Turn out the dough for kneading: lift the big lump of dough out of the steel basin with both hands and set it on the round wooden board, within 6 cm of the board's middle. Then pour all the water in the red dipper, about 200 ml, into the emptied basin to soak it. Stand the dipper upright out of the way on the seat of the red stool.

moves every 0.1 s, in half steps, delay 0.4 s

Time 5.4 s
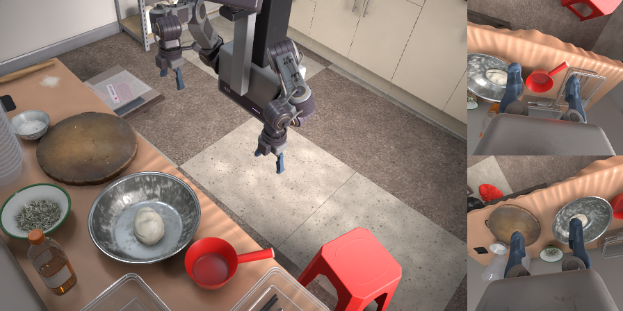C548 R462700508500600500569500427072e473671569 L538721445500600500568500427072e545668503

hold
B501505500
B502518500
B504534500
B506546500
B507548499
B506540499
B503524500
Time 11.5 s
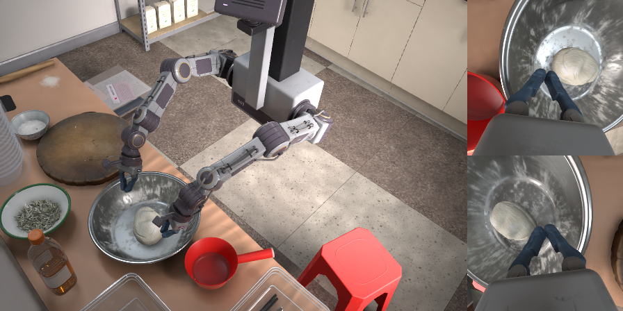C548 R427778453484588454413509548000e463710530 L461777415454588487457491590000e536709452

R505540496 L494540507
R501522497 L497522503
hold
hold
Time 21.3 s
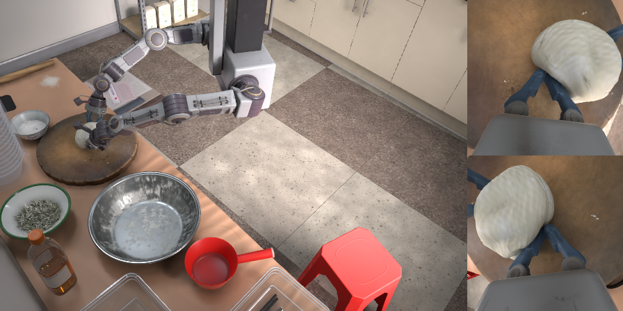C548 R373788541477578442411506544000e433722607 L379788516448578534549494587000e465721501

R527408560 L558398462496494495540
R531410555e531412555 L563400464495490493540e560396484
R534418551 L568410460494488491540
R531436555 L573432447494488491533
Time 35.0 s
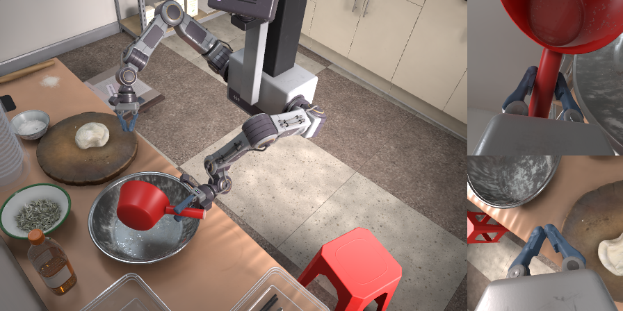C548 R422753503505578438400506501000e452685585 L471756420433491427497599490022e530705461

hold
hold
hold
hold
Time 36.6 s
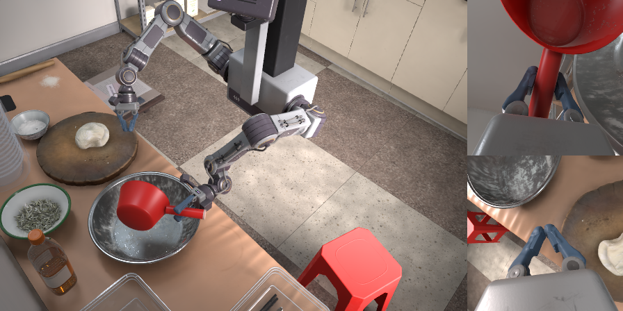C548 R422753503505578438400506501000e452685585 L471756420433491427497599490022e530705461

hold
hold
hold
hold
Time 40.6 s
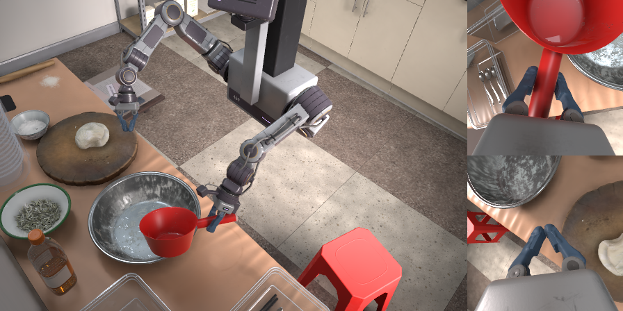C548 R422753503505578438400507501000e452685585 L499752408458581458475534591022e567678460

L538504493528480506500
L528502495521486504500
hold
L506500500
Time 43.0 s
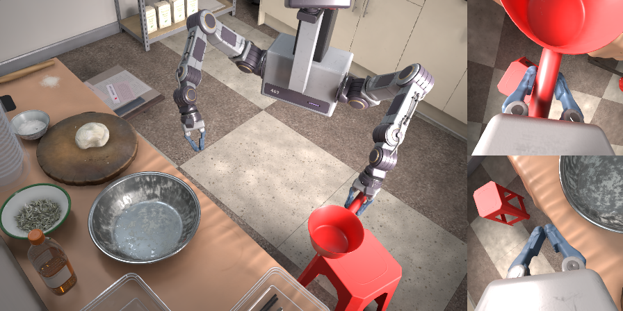C548 R495753484531578446410507458000e489685569 L619754435472588462420500559022e660682512

B477508531
B487505518
hold
hold
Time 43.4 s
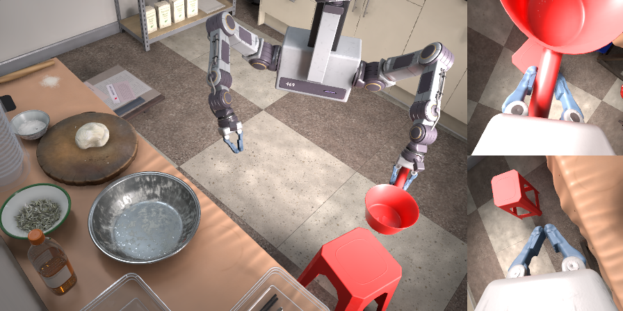C548 R524753486540579453418507442000e502685569 L655754459480588458410500544022e681682540

hold
hold
hold
hold
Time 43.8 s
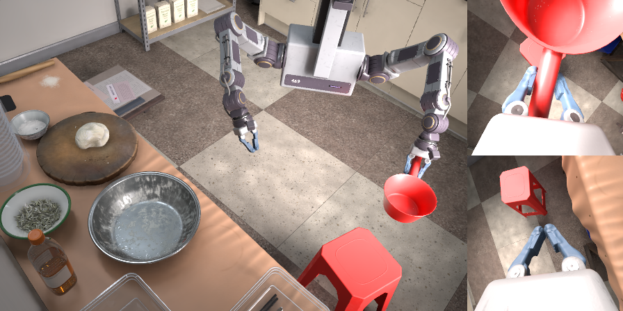C548 R532753487542578454421507439000e505685569 L664754466482588457408500540022e684682546

hold
hold
hold
hold
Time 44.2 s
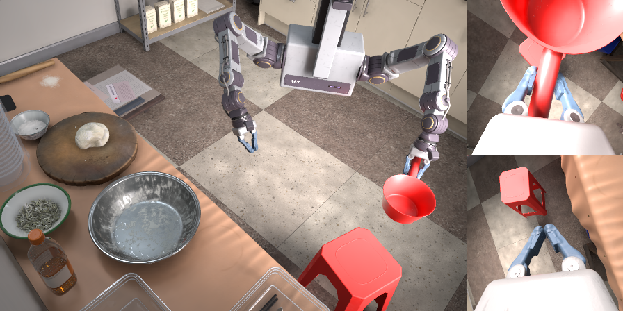C548 R532753486542578454421507439000e505685569 L663754466482588457409500540022e684682546

hold
hold
hold
hold
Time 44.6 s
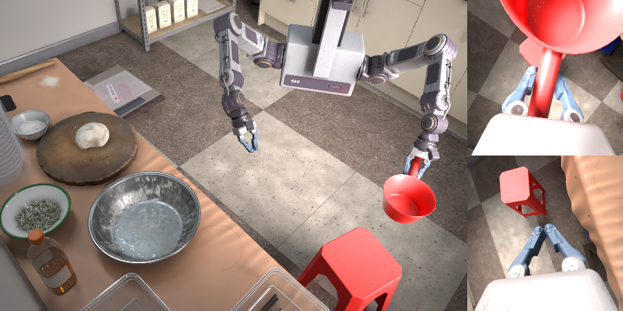C548 R532753486542578454421507439000e505685569 L663754466482588457409500540022e684682546

hold
hold
hold
hold
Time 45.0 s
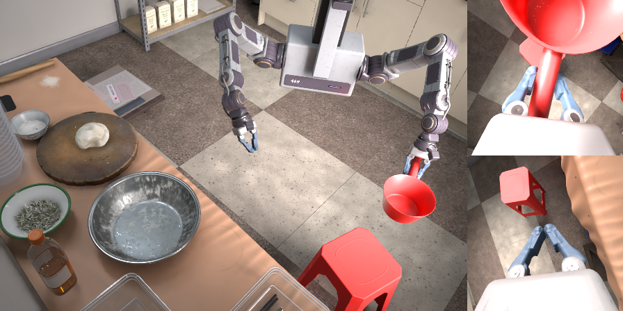C548 R532753486542578454421506439000e505685569 L663754466482588457409500540022e684682546

hold
hold
hold
hold
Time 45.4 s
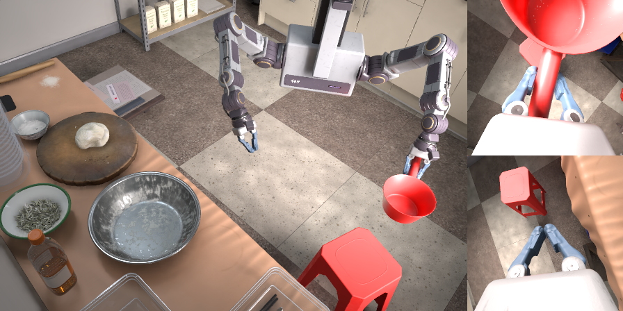C548 R532753486542578454421506439000e505685569 L663754466482588457409500540022e684682546

hold
hold
hold
hold
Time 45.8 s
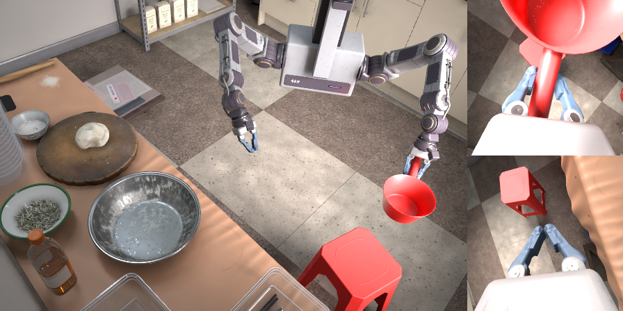C548 R532753486542578454421506439000e505685569 L663754466482588457408500540022e684682546

hold
hold
hold
hold
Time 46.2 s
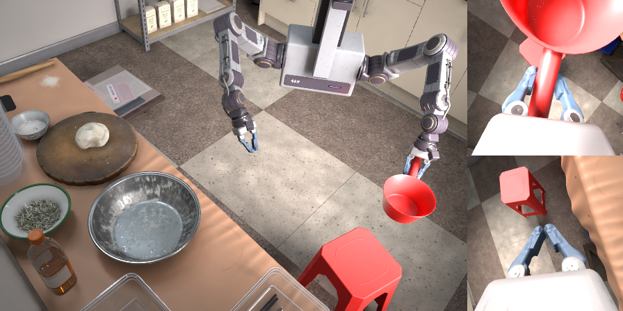C548 R532753486542578454421506439000e505685569 L663754466482588457409500540022e684682546

hold
hold
hold
hold
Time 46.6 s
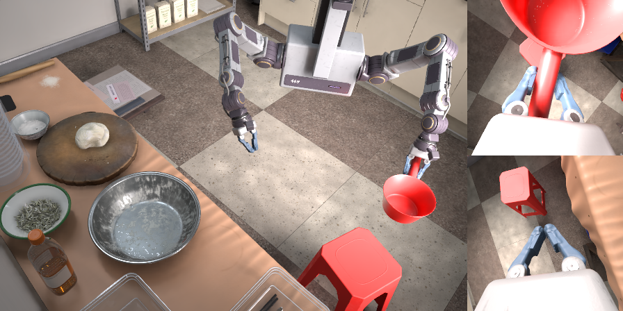C548 R532753486542578454421506439000e505685569 L663754466482588457409500540022e684682546

hold
hold
hold
hold
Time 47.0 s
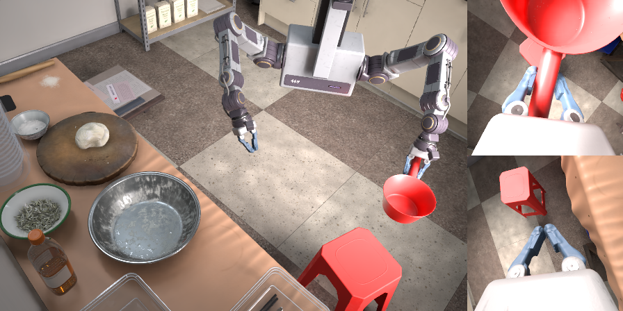C548 R532753486542578454421506439000e505685569 L663754466482588457409500540022e684682546

hold
hold
hold
hold
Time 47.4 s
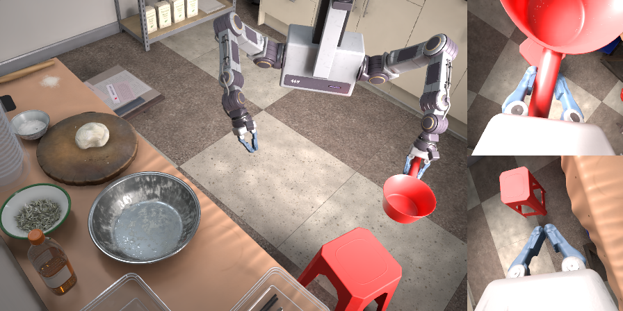C548 R532753486542578454421506439000e505685569 L663754466482588457409500540022e684682546

L500514500
L498534501
L496566501
L494592502
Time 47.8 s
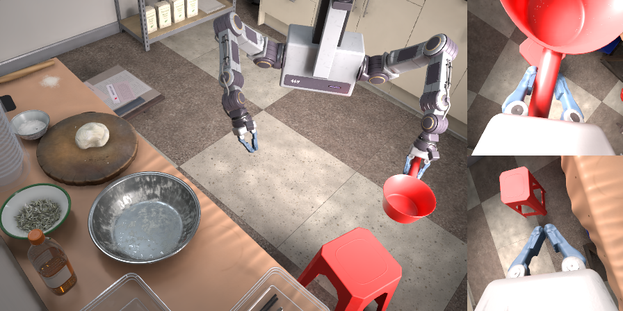C548 R532753486542578454421506439000e505685569 L663754466482588457409500540022e684682546

L493612505
L493622505498500501500
L491628506
L491630506
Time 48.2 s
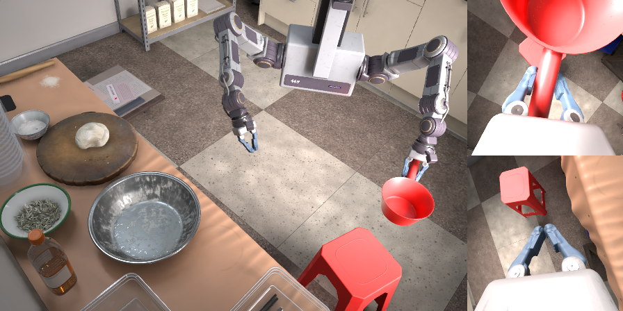C548 R532753486542578454421506439000e505685569 L663761466482588457408500540022e685685542

L491628506
L493628505498500501500
L493628505
L493630505
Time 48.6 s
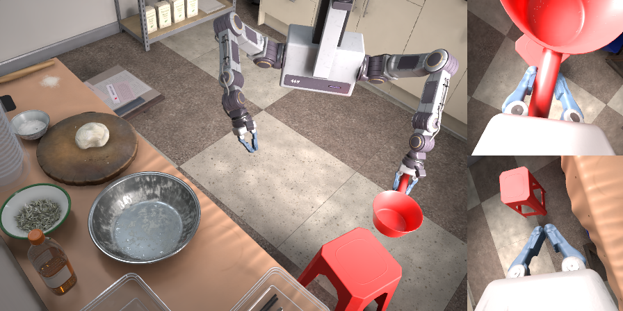C548 R532753486542578454421506439000e505685569 L662781467481588457408500540022e686695534

L493630505498500501500
L491628506
L493626505496500501500
L493624505
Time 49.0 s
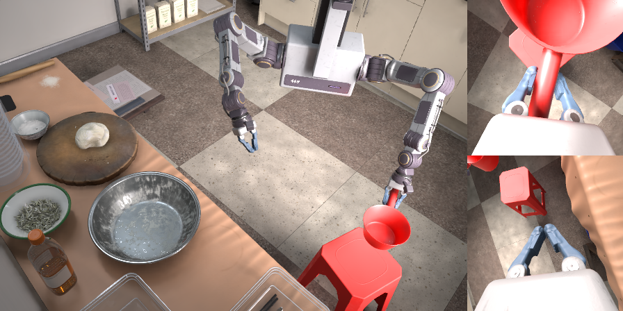C548 R532753486542578454421506439000e505685569 L660803467481588457408500540022e684709525

L495614504
L495602504
L496586501
L498574501
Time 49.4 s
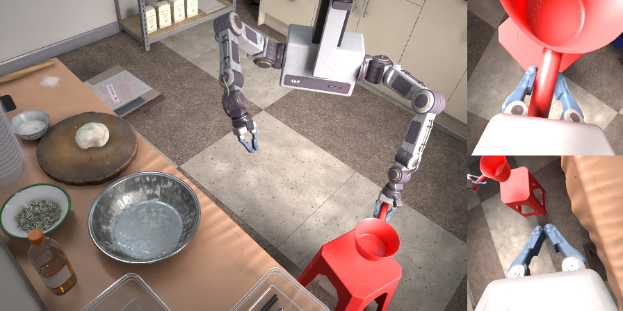C548 R532753486542578454421506439000e505685569 L659825468481588456408500540022e680726520

L500556500
L500538500
L500520500
hold
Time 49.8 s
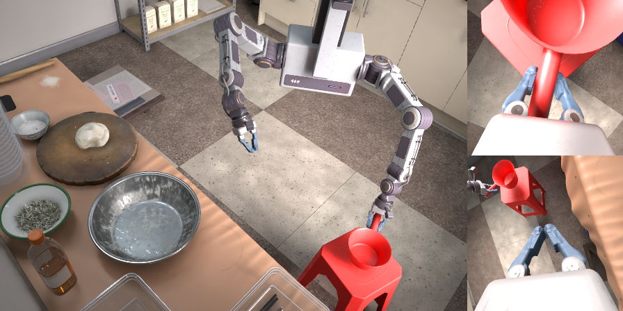C548 R531753486542578454421506439000e505685569 L658842468481588456408500540022e676741520

hold
hold
hold
hold
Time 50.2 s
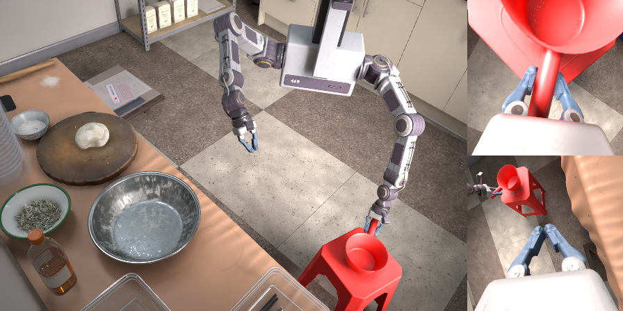C548 R532753486542578454421506439000e505685569 L658849468481587456408500540022e675747521

L499500498
hold
L499500498
hold
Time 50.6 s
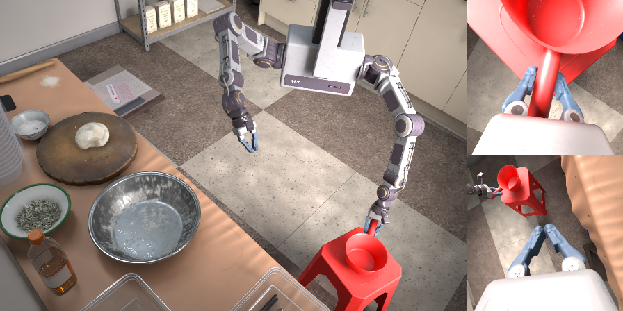C548 R532753486542578454421506439000e505685569 L658849468481587455408500540022e675747521

hold
hold
L500504500
L500508500
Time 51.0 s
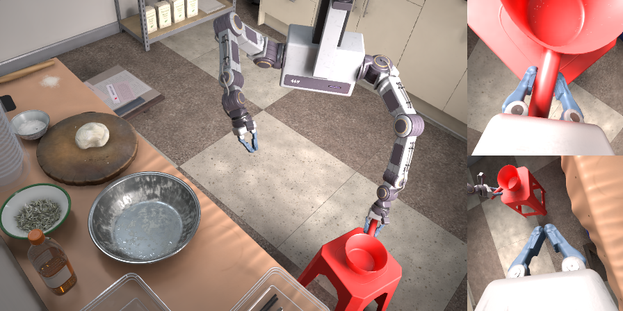C548 R531753486542578454421506439000e505685569 L658849468481587455408500540022e674747521

L500512500
L500514500
L499514498
L500516500
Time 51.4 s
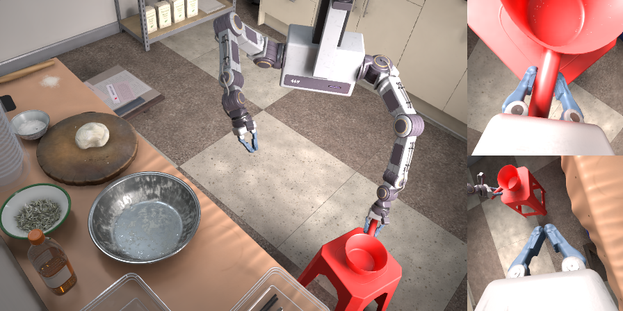C548 R532753486542578454421506439000e505685569 L658849468481587455408500540022e674747521

L500498500500500500500
hold
hold
hold
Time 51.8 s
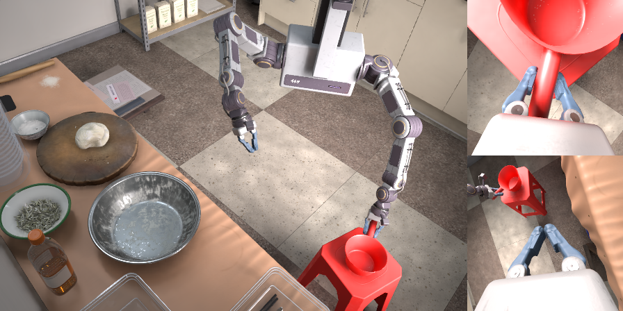C548 R532753486542578454421506439000e505685569 L658851468480587455408500540022e673750522

hold
hold
hold
L500500500500500500528
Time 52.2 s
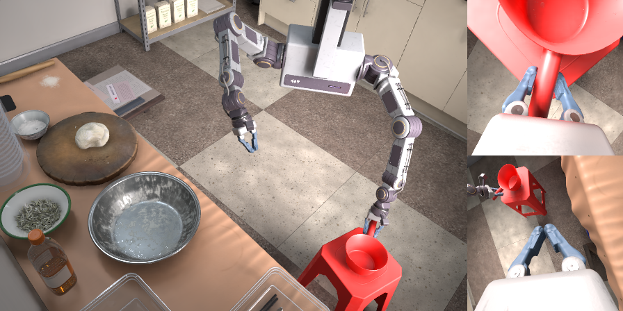C548 R532753486542578454421506439000e505685569 L658851468481587455408500540022e674749521

hold
hold
hold
hold
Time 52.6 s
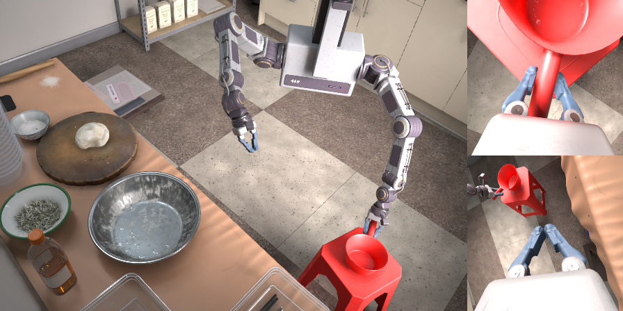C548 R532753486542578454421506439000e505685569 L658851468481587455408500540022e674749521

hold
hold
hold
L500494500
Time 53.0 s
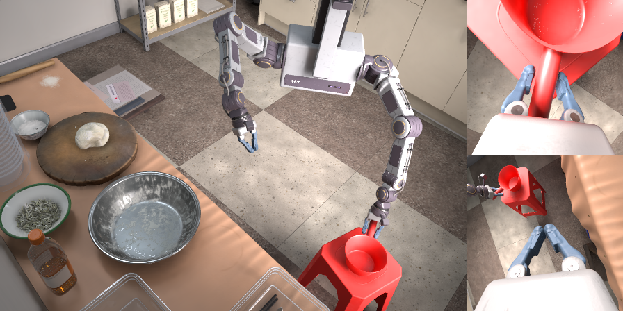C548 R532753486542578454421506439000e505685569 L658851468481587455408500540040e674749521

L501486502
L501470502
L501454504
L502434506
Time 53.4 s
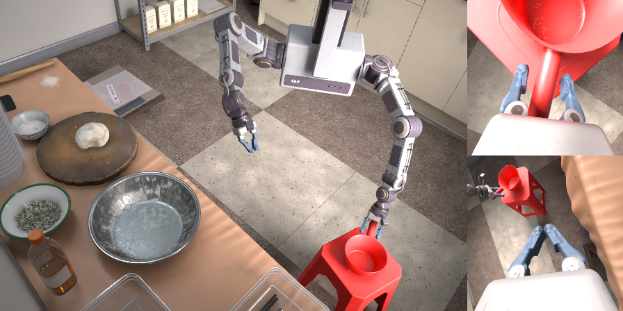C548 R532753486542578454421506439000e505685569 L658851468481587455408500540050e674749521

L504420509
L505408513
L506398515
L507392517
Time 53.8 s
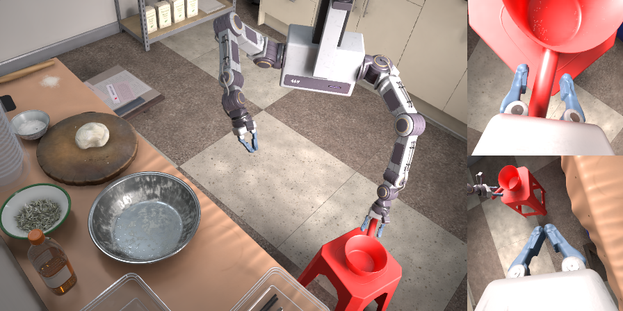C548 R532753486542578454421507439000e505685569 L658845469481587455408500540050e677741520

L507392517
L507406517503502501500e526416526
L505426513
L503452507
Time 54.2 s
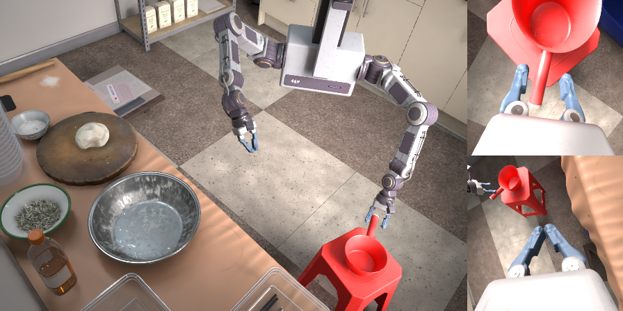C548 R532753486542578454421507439000e505685569 L659830471481587455408501540050e683725522

hold
hold
hold
hold
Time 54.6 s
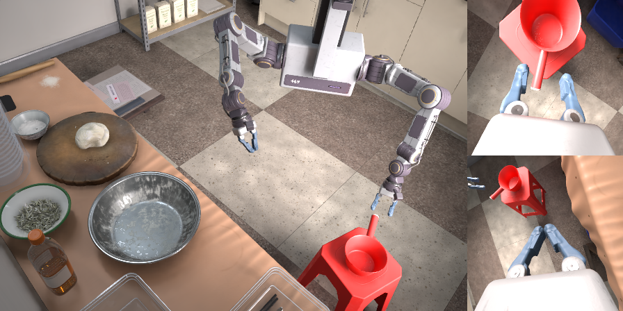C548 R532753486542578454421507439000e505685569 L660814473480587455409500541050e687713526

hold
hold
hold
hold
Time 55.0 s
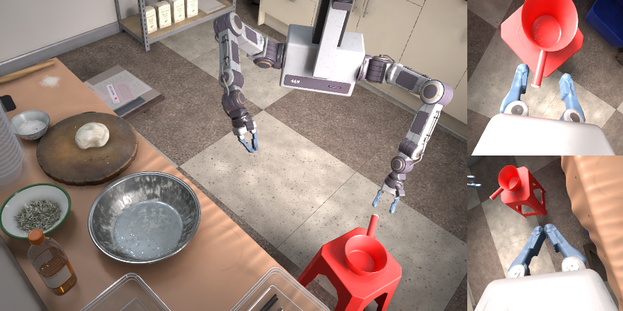C548 R532753486542578454421506439000e505685569 L660812474480587456409500541050e687713526

hold
hold
hold
hold
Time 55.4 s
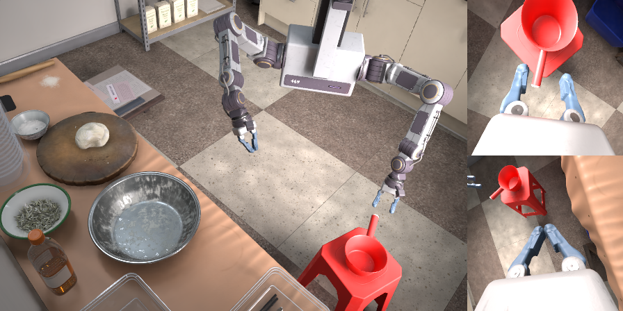C548 R532753486542578454421506439000e505685569 L660812473480587456409500541050e687713526

hold
hold
hold
hold
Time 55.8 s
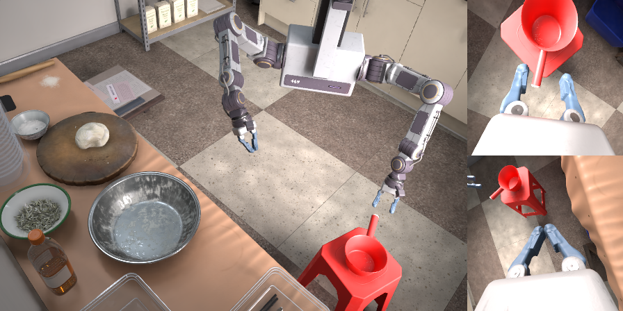C548 R532753486542578454421506439000e505685569 L660812473480587456409500541050e687713526

hold
hold
hold
hold
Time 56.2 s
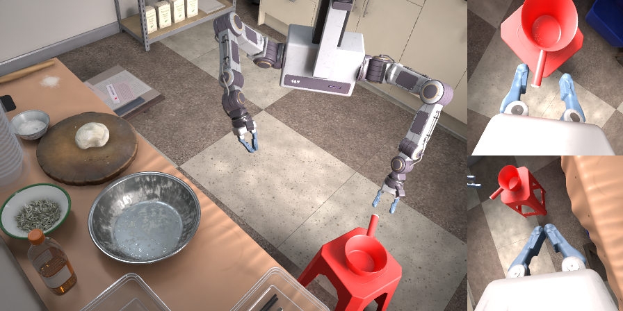C548 R532753486542578454421506439000e505685569 L660812473480587456409500541050e687713526

hold
hold
hold
hold
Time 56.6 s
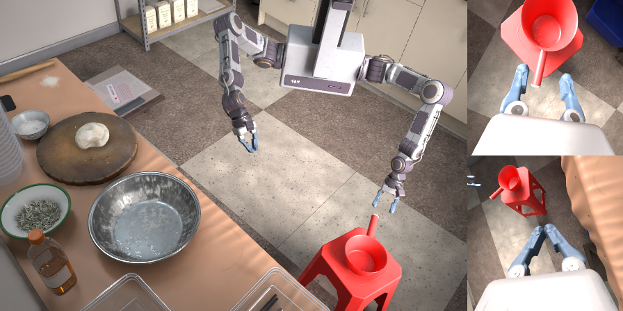C548 R532753486542578454421506439000e505685569 L660812473480587456409500541050e687713526

hold
hold
hold
hold
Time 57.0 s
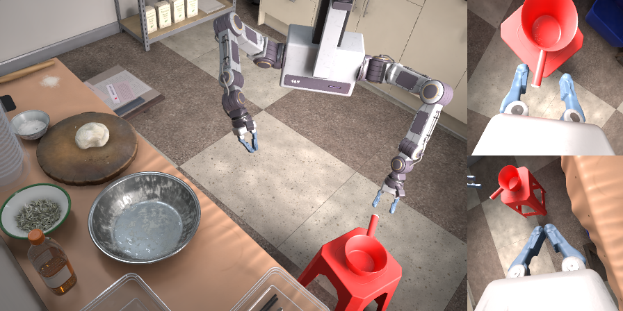C548 R532753486542578454421506439000e505685569 L660812473480587456409500541050e687713526

hold
hold
hold
hold
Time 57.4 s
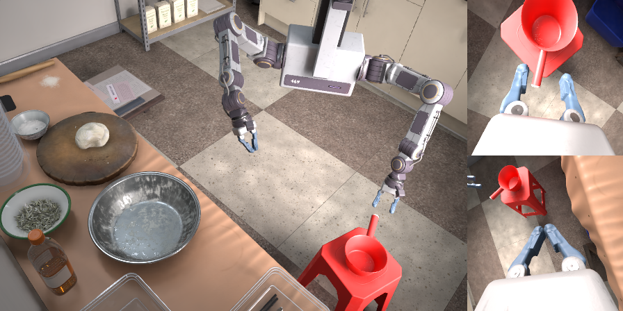C548 R532753486542578454421506439000e505685569 L660812473480587456409500541050e687713526

hold
hold
hold
hold
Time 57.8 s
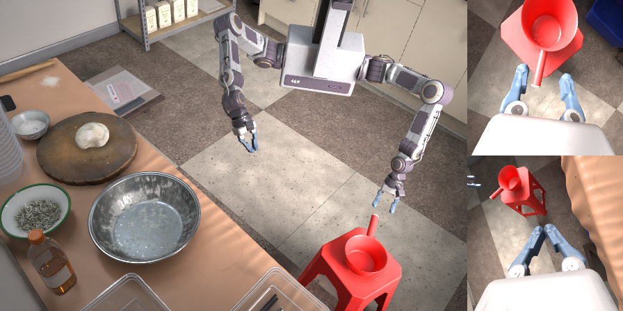C548 R532753486542578454421506439000e505685569 L660812473480587456409500541050e687713526

hold
hold
hold
hold
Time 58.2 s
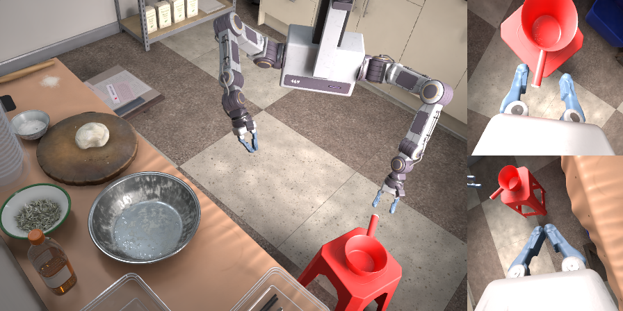C548 R532753486542578454421506439000e505685569 L660812473480587456409500541050e687713526

hold
hold
hold
hold
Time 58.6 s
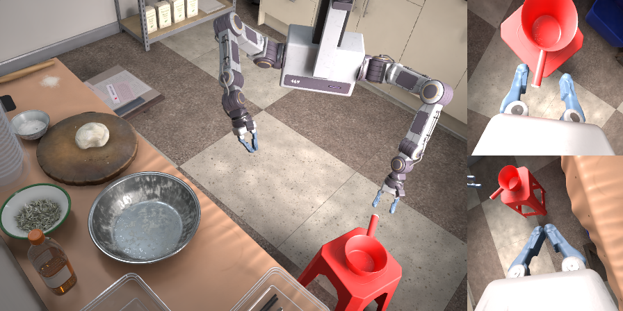C548 R532753486542578454421506439000e505685569 L660812473480587456409500541050e687713526

hold
hold
hold
hold
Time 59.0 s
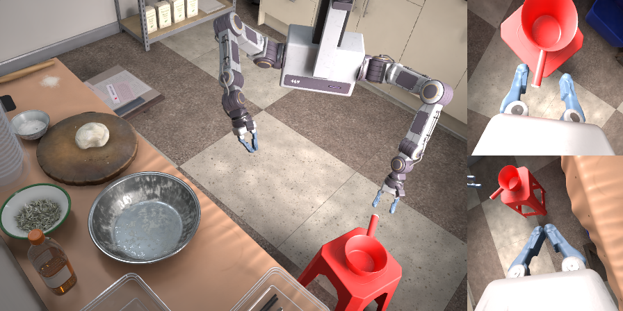C548 R532753486542578454421506439000e505685569 L660812473480587456409500541050e687713526

hold
hold
hold
hold
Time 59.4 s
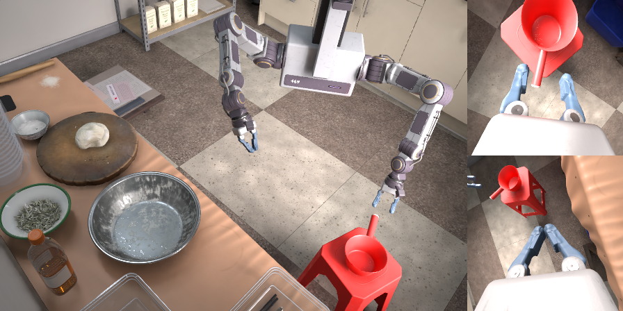C548 R532753486542578454421506439000e505685569 L660812473480587456409500541050e687713526

hold
hold
hold
hold
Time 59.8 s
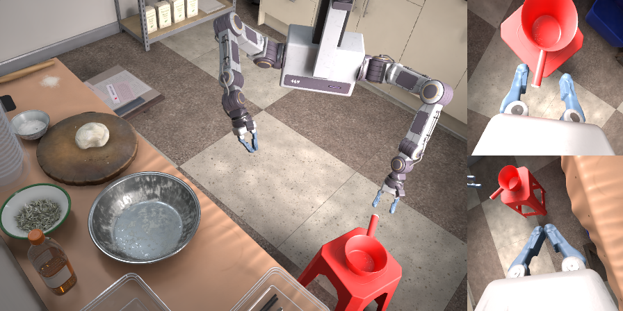C548 R532753486542578454421506439000e505685569 L660812473480587456409500541050e687713526

done
